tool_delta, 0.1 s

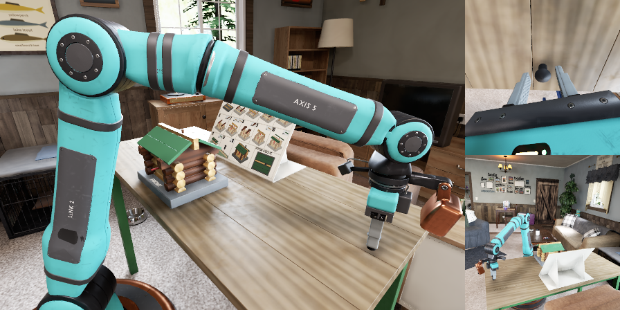R 303 368 444, 0 100 0, 58 0 81, 46. Camera 405, -1 37 93, 100 2 0

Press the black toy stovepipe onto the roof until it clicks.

R500501501500500500475
